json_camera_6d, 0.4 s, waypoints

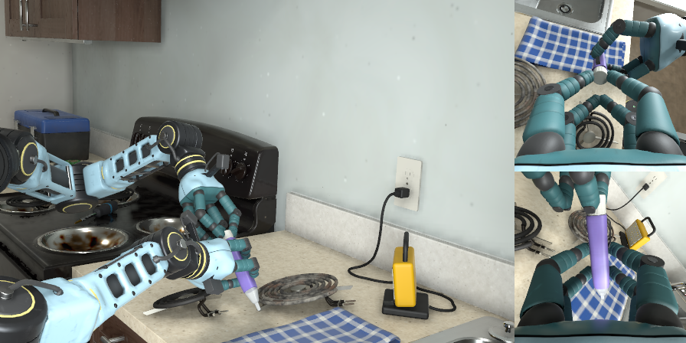R -28 167 1131, 51 21 83, 79 -51 -35, 16, tips 18 -17 130, 19 15 130, -19 17 131, -19 -15 130. L -68 118 1176, 38 82 -43, -70 -5 -71, 12, tips 19 14 130, 19 -14 131, -19 -5 130, -19 5 130. Camera 514, 4 -98 -19
{"right": {"position": [-0.028, 0.167, 1.131], "rotation": [-0.349, -0.835, 0.425, 0.785, -0.508, -0.353], "gripper": 0.016, "thumb": [0.018, -0.017, 0.130], "index": [0.019, 0.015, 0.130], "middle": [-0.019, 0.017, 0.131], "ring": [-0.019, -0.015, 0.130]}, "left": {"position": [-0.068, 0.118, 1.176], "rotation": [0.609, -0.570, -0.552, -0.698, -0.054, -0.714], "gripper": 0.012, "thumb": [0.019, 0.014, 0.130], "index": [0.019, -0.014, 0.131], "middle": [-0.019, -0.005, 0.130], "ring": [-0.019, 0.005, 0.130]}}

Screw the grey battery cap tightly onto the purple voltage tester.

{"right": {"position": [-0.028, 0.168, 1.131], "rotation": [-0.345, -0.837, 0.426, 0.787, -0.505, -0.355], "gripper": 0.001, "thumb": [0.019, 0.009, 0.118], "index": [0.020, -0.024, 0.104], "middle": [-0.018, -0.026, 0.098], "ring": [-0.018, 0.026, 0.097]}, "left": {"position": [-0.061, 0.117, 1.181], "rotation": [0.229, -0.529, -0.817, -0.898, 0.208, -0.387], "gripper": 0.000, "thumb": [0.019, -0.004, 0.122], "index": [0.019, 0.015, 0.115], "middle": [-0.019, 0.019, 0.113], "ring": [-0.019, -0.021, 0.113]}}
